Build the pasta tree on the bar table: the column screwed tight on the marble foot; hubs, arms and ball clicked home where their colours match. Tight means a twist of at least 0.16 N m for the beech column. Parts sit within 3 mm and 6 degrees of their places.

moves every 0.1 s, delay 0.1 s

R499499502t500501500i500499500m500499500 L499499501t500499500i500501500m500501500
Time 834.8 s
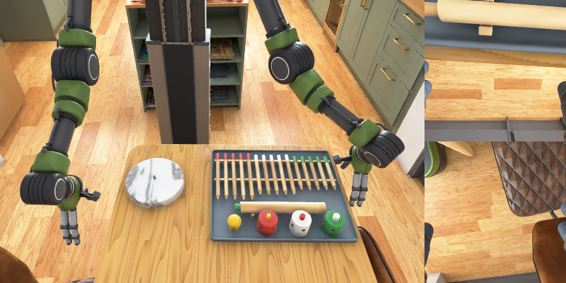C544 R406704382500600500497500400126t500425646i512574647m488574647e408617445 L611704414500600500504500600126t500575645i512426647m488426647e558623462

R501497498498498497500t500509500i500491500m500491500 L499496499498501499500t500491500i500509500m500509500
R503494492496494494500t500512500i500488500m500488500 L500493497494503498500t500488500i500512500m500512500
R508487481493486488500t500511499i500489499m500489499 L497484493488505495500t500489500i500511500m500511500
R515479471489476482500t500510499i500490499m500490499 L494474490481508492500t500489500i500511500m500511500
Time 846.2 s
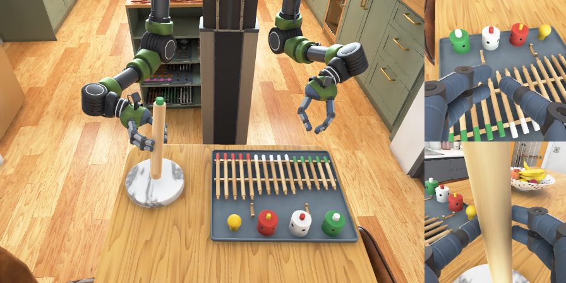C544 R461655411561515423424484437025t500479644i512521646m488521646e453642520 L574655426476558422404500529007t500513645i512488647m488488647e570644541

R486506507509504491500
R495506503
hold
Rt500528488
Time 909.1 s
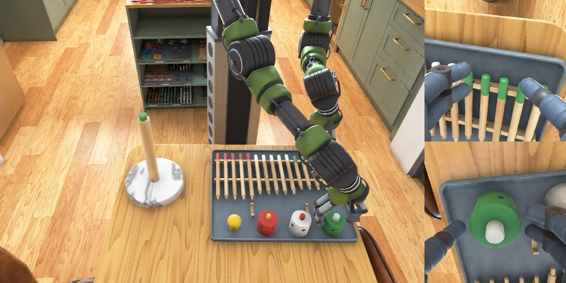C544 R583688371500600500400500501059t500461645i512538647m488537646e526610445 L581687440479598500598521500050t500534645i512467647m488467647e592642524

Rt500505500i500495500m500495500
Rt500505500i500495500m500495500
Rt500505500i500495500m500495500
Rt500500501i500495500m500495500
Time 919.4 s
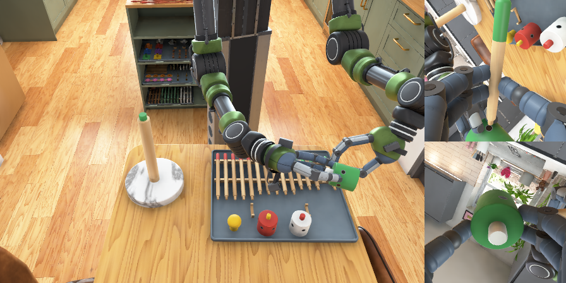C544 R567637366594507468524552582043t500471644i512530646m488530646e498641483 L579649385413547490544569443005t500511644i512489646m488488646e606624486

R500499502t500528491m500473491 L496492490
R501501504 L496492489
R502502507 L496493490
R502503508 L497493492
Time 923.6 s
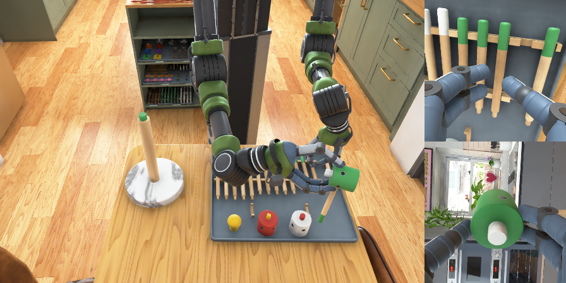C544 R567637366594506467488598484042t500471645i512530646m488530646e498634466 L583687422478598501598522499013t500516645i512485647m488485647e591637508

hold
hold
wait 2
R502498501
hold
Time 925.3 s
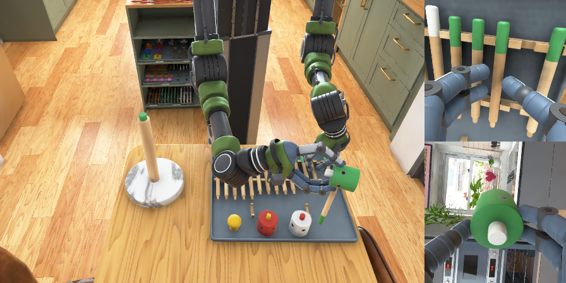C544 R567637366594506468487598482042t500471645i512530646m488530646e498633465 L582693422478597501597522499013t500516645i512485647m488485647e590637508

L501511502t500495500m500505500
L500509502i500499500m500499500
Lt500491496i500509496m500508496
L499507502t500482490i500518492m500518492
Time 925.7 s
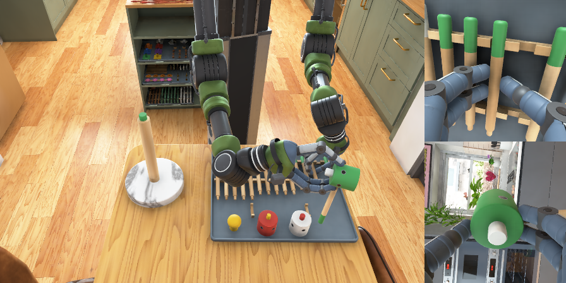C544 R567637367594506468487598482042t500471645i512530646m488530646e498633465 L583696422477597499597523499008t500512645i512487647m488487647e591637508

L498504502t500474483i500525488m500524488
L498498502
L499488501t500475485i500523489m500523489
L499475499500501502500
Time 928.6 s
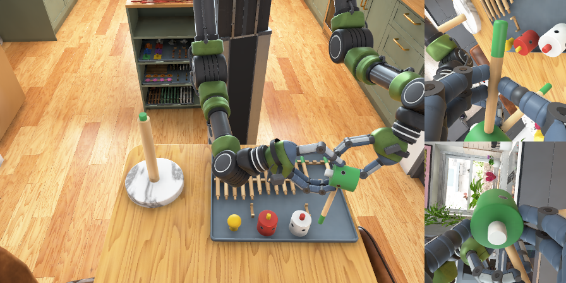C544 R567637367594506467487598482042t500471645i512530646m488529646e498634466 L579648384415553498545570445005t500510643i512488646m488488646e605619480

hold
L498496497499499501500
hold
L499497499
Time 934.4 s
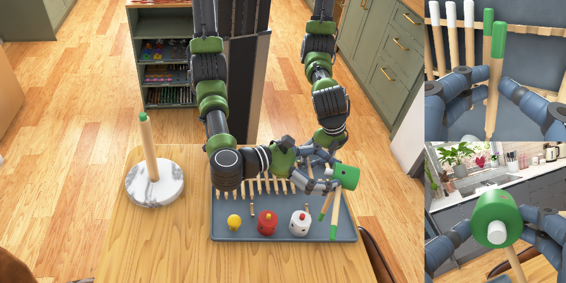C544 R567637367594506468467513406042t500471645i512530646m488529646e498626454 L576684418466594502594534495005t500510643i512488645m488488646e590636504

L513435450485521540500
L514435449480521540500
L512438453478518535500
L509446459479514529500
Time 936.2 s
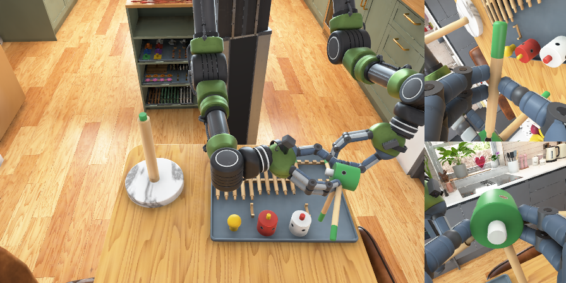C544 R567637366594506468467513406042t500471645i512530646m488529646e498626454 L579648388415553499546573449005t500511644i512488645m488488646e605622483

R501499503 L496493490
R502501507 L497493490
R502502509 L497493491
R502503509t500528490m500474490 L498494493t500476487m500525487
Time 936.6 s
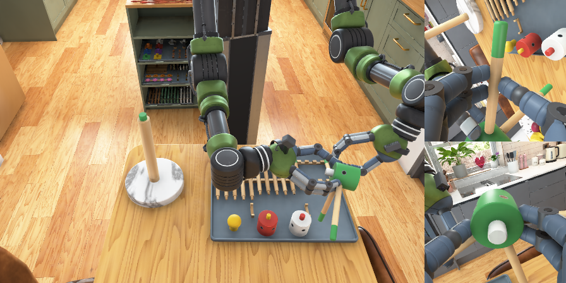C544 R567637367594506467467512406042t500471644i512531646m488530646e498626454 L578646384415553499546573450005t500511644i512488645m488488646e605619479

R503503509 L498494494
Rt500525492i500469491m500471490
R503503508 Lt500474485i500521490m500523489
R503503508501499501500t500527488i500471492m500472492
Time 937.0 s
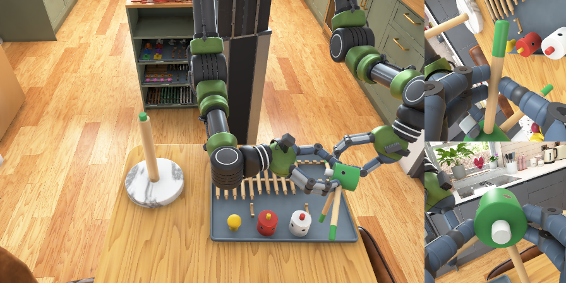C544 R567637367594505466466512407042t500474644i512534646m488533646e498627455 L578646384415553500546573450005t500511644i512488645m488488646e605617478

R502502505 L499495498
R501500501 L500497503
R500498499t500525490i500469492 L501499506
R499498498 L501500506
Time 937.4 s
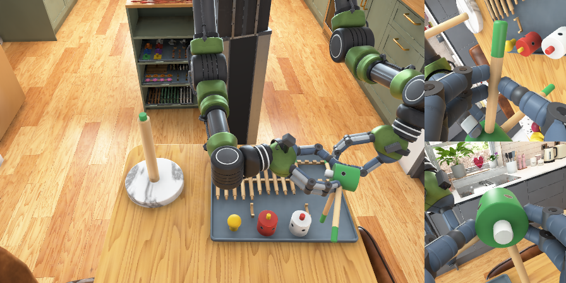C544 R568637367594506467466512407042t500475644i512535646m488533646e498627455 L578646384415553499546573449005t500510643i512488646m488488646e605618478

R499497498 L502501506
hold
Rt500529488i500474493m500475493 L501501504
hold
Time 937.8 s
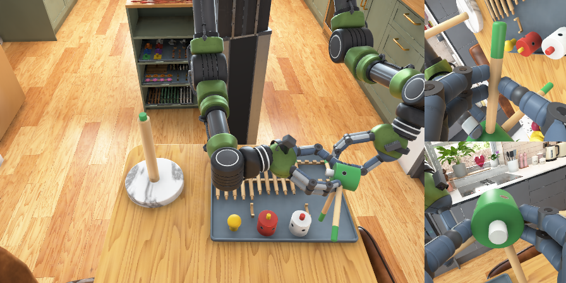C544 R568637366594507468467513406042t500471644i512531647m488530646e498626454 L578646385415553498546573449005t500511643i512488646m488488646e605619480

hold
R499498501 L500500502t500486493i500512495m500512495
L500499501t500501500i500501500m500501500
L501499501t500501500i500499500m500499500
L502498502t500502500i500497500m500497500
R500499502 L506496502
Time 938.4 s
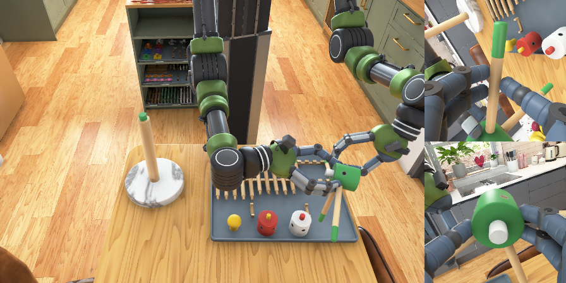C544 R567637366594507467467512407042t500471644i512531647m488530646e498626454 L578646384415553498546573449010t500513644i512486646m488486647e605618479

L509493502
L512492502
L513492505500500499500t500503501i500499500
L516493513501502495500t500500501i500502500m500503500
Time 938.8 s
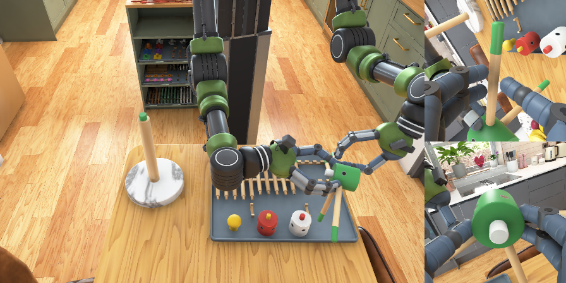C544 R567637366594507467467512407042t500472644i512532647m488530646e498626454 L581644385415553498546573449012t500514644i512485646m488485646e606618479

R501498502499500500500 L518494523502503489500t500501501i500501500m500501500
R500498502495500501500 L516500539505503482500t500497499i500502499m500503499
R500498502488499504500 L510508551508502476500t500501501i500500501m500499500
R500499502478499507500 L499521557512497473500i500500501
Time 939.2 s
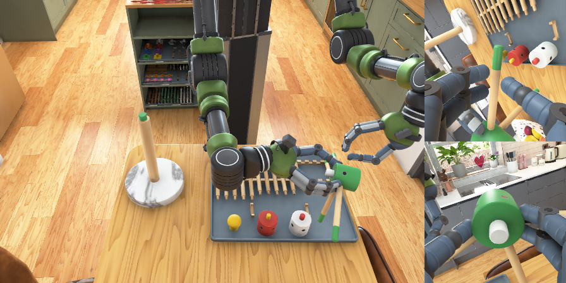C544 R568637366594506467467510406042t500472644i512532647m488530646e498626454 L587644392423564502555567450010t500514644i512486646m488487646e607620481

R500499502469498511500 L489533555514492473500
R500499501462497513500 L480546548514486474500
R500499501458497515500 L475555539512483475500
R500499501456497515500 L471561532510480476500
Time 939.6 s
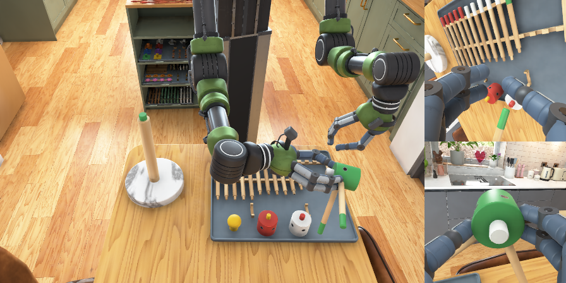C544 R567637366594506467470473409042t500472644i512532647m488530646e498627455 L584655410445583506577554466013t500516646i512486647m488486646e599629492

R500499501455497516500 L470563527507480477500
R500498501456497515500 L470561525504481479500
R500498502459497514500 L472557523502483482500
R501498502467498512500 L478545519500487486500
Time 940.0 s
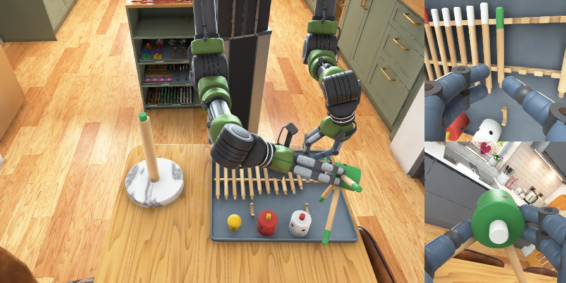C544 R567637366594506467482428433042t500472644i512532647m488530646e499629458 L575676418467594503594534489013t500516646i512486647m488485646e590634502

R501499502476498509500 L485532514500491490500
R501499502486499505500 L492518508
hold
hold
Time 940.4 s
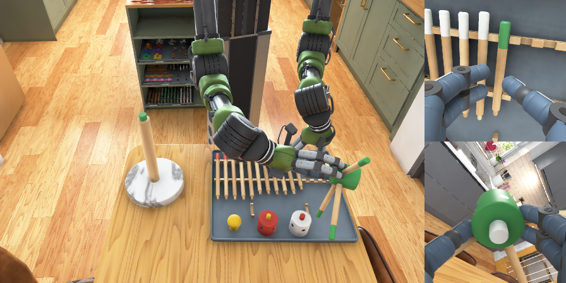C544 R567637366594506468491411455042t500472644i512532647m488530646e499631461 L570687422477597501597523499013t500516646i512486647m488485646e587636506

hold
hold
L501506502499499500500
L501514501
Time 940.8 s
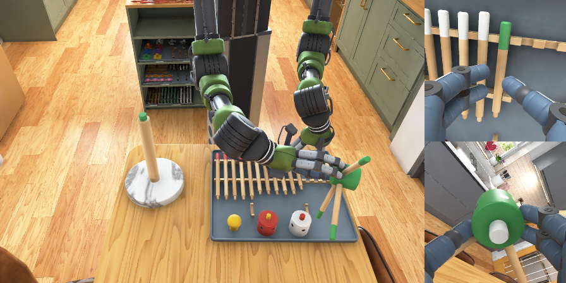C544 R567637366594506468491411456042t500472644i512532647m488530646e499631461 L570688422477597501597523499013t500516646i512486647m488485646e586636506

L500521501
L500523501
L500520501
L500516502t500495500i500505500m500504500
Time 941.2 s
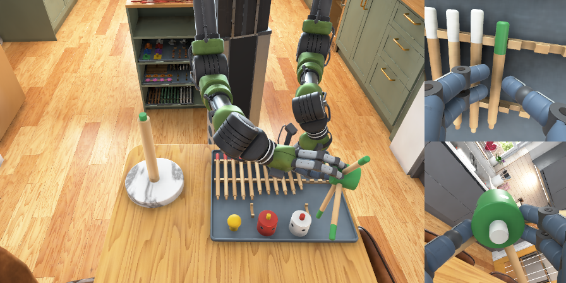C544 R567637366594506468491411456042t500472644i512532647m488530646e499631461 L570694422477597500597523500013t500516646i512486647m488485646e586636506

L501511502t500494500
L500509502t500497500i500499500m500504500
Lt500491496i500509496m500508497
L499507502t500481489i500519491m500518492
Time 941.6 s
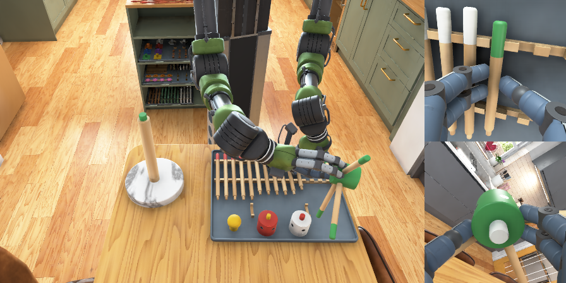C544 R567637367594506468491411456042t500472644i512532647m488530646e499631461 L570696422477597499597523500008t500512645i512486647m488486647e587636506

L499504502t500473483i500525488m500524488
L499500502
L499491502m500522489
L500480501
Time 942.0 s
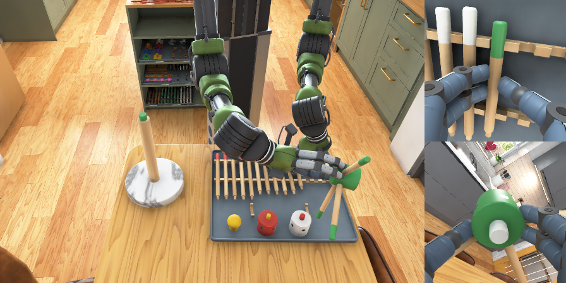C544 R567637366594506468491411456042t500472644i512532647m488530646e499631461 L570697422477597500597523500005t500510644i512488646m488488646e587636506

L502467496500502504500
L505457489501503511500
L510451478500507520500
L514447468498511528500
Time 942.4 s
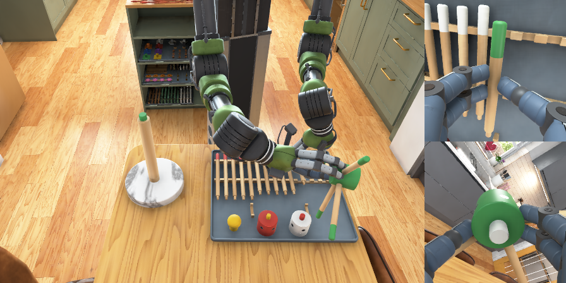C544 R567637367594506468491411456042t500472644i512532647m488530646e499631461 L570686420471596501596529498005t500510644i512488646m488487646e587636505

L518444461493515534500
L520442457488517536500
L522441457483518535500
L521442459480517533500
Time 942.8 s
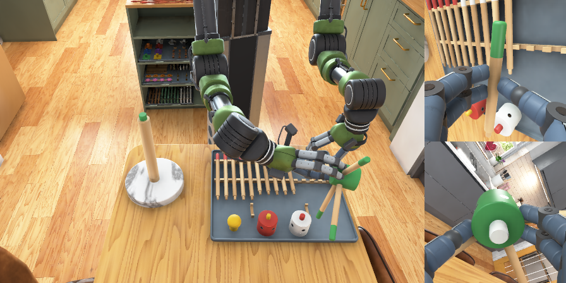C544 R567637366594506468491411456042t500472644i512532647m488530646e499631461 L575668407438579502577561480005t500510643i512487646m488487646e594631496

L517448464481513527500t500475486m500523489
L513456469483509521500
L507470477488505513500
L503482484493503507500
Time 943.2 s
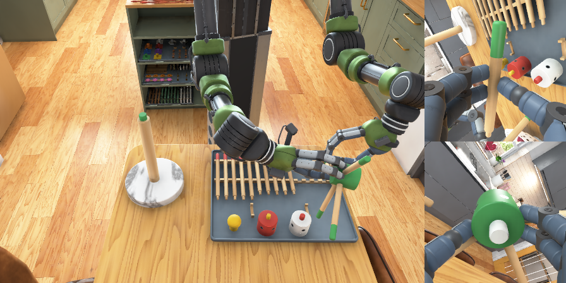C544 R568637366594507468491411456042t500472644i512532647m488530646e499631462 L580651394418557500551574456005t500510643i512487646m488487646e604625487

L500491492497501503500
hold
hold
hold
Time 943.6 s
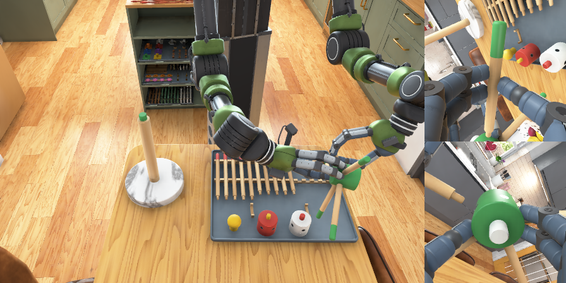C544 R567637366594506468491411456042t500472644i512532647m488530646e499631462 L580648391415553499547574452005t500510643i512487646m488487646e605623484

hold
L500499499
L500497496
L499496493
L498495491
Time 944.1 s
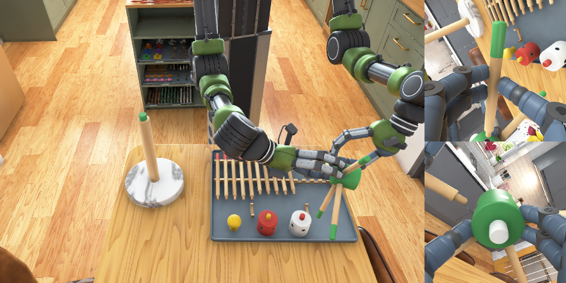C544 R567637366594506468491411456042t500472644i512532647m488530646e499631462 L580647390415553499547574452005t500510643i512487646m488487646e605622484

L497494490
R500499502 L496493489
R501500505 L496493490
R502502508 L497493490
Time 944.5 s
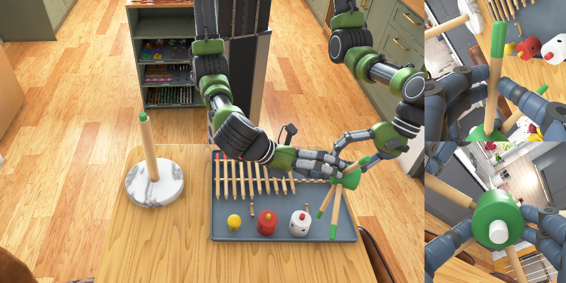C544 R567637366594506468491411456042t500472644i512532647m488530646e499631462 L579646386415553499547574452005t500510643i512488646m488487646e605619480

R502502509 L498494492
R503503510 L498494493
Rt500527490i500472491m500473492 L498494494
Lt500474485
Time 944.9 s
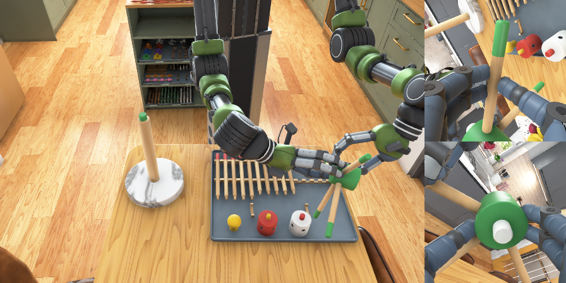C544 R567637367594506466490411456042t500475643i512534648m488534647e499632463 L578645384415553500547574452005t500510644i512488646m488487646e605617478

hold
R503502507 L498495497
R501500503 L499497501
R500498500 L500498505
R500498498 L501499506
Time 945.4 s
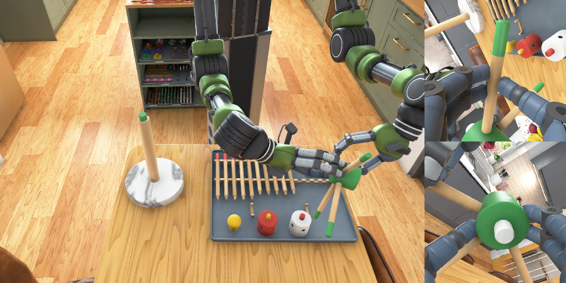C544 R567637367594506466490411456042t500476643i512535647m488535647e499632463 L578645384415553500547574452005t500510644i512488646m488487646e605617478

R500497498 L501501506
hold
hold
Rt500528488i500474493m500476493
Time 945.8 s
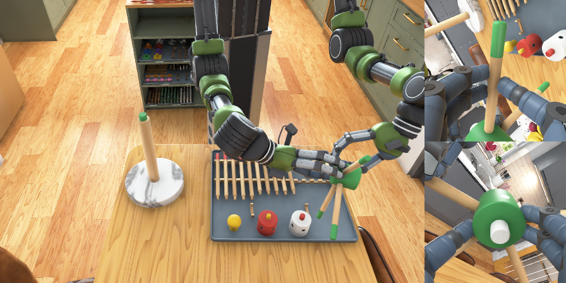C544 R568637367594506468491411456042t500472644i512532647m488531647e499631461 L578645385415553498547574452005t500510643i512488646m488487646e605619479

hold
hold
R499498501 L501500502t500486493i500513495m500512495
R500498501 L500499501t500500499i500501500m500501500
L501499501t500501500i500499500m500499500
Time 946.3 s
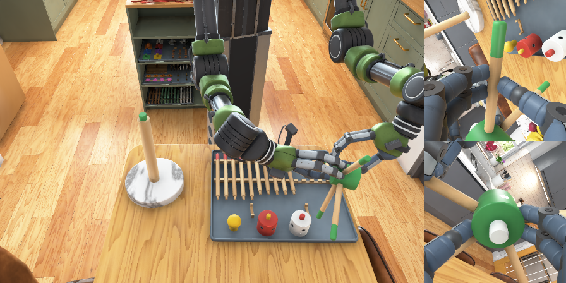C544 R568637366594507468491411456042t500472644i512532647m488530646e499631461 L578645385415553498547574452006t500510644i512487647m488487646e605619479

R500499501 L502498502t500502500i500497500m500498500
R500499502 L506496502t500502500m500498500
Rt500530488i500475493 L509494502
L512492502
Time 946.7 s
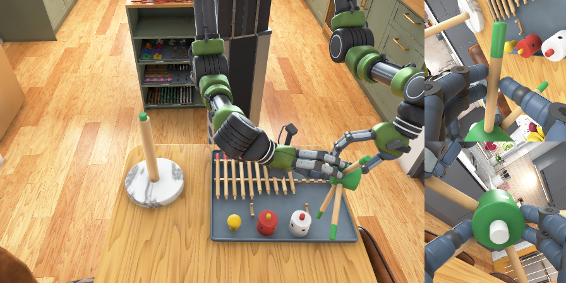C544 R567637366594506468491411456042t500472644i512532647m488531646e499631461 L579645385415553499547574452011t500513644i512485647m488484647e605618479

L513493503501499499500t500503502i500501500m500501500
L519495506506496495500t500500501i500504499m500504499
R500499501499500500500 L526500511511493489500t500503501i500501499m500501499
R500499501494500502500 L532510518517488480500t500500501
